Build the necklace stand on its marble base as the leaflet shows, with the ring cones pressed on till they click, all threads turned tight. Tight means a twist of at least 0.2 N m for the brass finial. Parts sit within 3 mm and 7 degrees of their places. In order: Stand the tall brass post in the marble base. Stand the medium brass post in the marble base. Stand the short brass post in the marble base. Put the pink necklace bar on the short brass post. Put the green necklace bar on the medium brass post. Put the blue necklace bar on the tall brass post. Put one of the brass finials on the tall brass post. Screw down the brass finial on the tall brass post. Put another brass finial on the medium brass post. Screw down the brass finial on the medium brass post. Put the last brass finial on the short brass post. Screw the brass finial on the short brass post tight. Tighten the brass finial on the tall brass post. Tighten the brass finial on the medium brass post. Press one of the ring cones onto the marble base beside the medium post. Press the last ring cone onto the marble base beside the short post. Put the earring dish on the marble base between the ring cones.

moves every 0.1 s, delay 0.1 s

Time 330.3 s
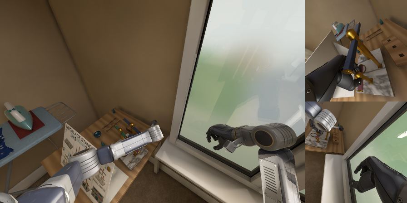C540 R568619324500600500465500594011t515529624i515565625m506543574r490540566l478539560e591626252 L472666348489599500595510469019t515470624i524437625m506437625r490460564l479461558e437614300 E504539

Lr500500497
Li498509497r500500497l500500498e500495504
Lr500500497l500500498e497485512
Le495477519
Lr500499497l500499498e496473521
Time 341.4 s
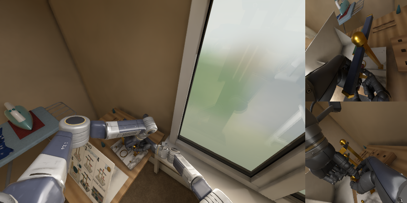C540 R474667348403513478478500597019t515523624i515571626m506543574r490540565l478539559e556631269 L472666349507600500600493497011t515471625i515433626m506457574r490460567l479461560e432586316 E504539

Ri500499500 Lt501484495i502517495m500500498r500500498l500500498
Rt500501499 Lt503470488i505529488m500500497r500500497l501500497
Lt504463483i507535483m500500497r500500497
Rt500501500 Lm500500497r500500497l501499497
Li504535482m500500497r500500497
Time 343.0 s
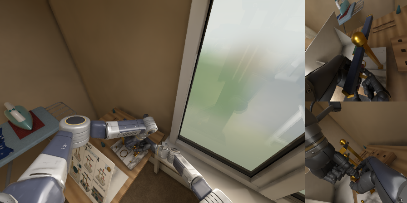C540 R474667348403513478478500597019t515523625i515572626m506543574r490540566l479539559e556631269 L472666348507600500600493497008t515469624i516436625m506455563r490458557l478459551e432586316 E504539

hold
R500499499t500505500i500494500
Rt500506500i500493500
Rt500506500i500493500
Rt500501500i500493500
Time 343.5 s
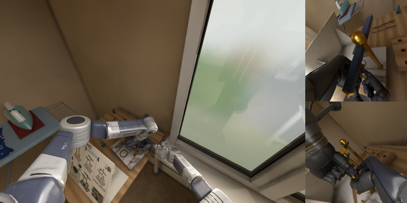C540 R474667348403513478478500597013t515527625i515566626m506543574r490540566l479539559e556631269 L473666348507600500600493497008t516469624i516436625m506455562r490458556l478458551e432586316 E504539

Rt500502499i500496499 L501499499
Rt502516495i503484494m500500499r500500499l500500499
Rt503530489i505472488m500500497r500500497l500500497
Rt504539483i507464482
R501499499500501501500t504537484m500500497r500500497l501500497 L500499499500501500500
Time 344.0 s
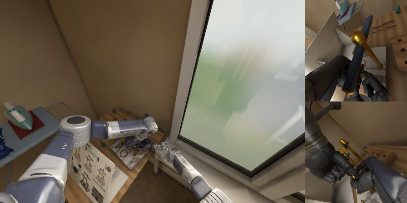C540 R474667348403513478478500597009t515529624i517562625m506543572r490540564l479539557e556631269 L473666348507600500600493497009t516469624i516436625m506455562r490458556l478458551e433586316 E504539

R501498498500507501500i506465482m500500497r500500497 L500499499500507500500e498495501
R501498497500514500500m500500497r500500497l501501498 L499499499500514500500
R501498496501517500500t504533486i506468485m500500497r500500497l500500498 L499499498500517500500
R502498496501518500500t505534485i507467483m500500497r500500497l500500498 L500499498500518500500
R502498496500518500500t505535484i507465482m500500497l500500498 L500499499500518499500e492492500
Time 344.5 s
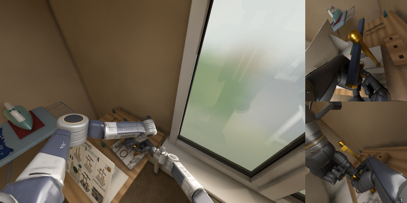C540 R473667348401512497497500600007t514531624i515562625m507544567r490540560l479540554e555634260 L473666348506600498597494477008t519469624i516437625m506455562r490458556l478458551e431584316 E504539

R502498497500518501500i507465481m500500497r500501498l500501498 L500499499501517500500
R502498497500516501500 L501499499501515500500
R502498497501515500500t506533485m500501498l500501499 L501499499500513500500t497463482r500499500
R503499497501512500500r499501499l500501499 L501499500500511500500
R504499498500507500500
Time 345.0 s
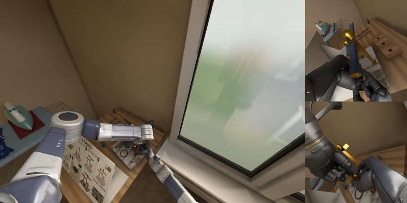C540 R473667348404512525525500597007t514532623i516562625m507544563r490541557l478541552e552637247 L473666348505600496587494451008t522469624i515437625m507455562r490457556l478458551e427581316 E504539

L501499499500502499500t495464483
Rt506533485r500502499
hold
R503499499501500500500 L500499499500499500500
R504498500501495501500e499500503 L500499499500494500500t494464483
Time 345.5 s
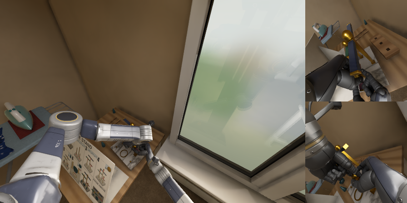C540 R473667348405513528529500596007t514531623i516562625m507545563r490543556l478541551e551637245 L473666348506600496585493448008t522469624i515437625m507455562r490457556l478458551e426580316 E504539

R504498500500492501500t504523492i504476490e499500506 L501499499500492500500t497476491i504523491
R504499500500495500500t501506499i501494499 L500499499500495500500t499494499i501506499
Rt500499500i499501500 L500499499t501501500i500499500
Rt499499500i498502500 Lt501501500i500498500
Rt499498499i499503499 Lt500502499i500496500
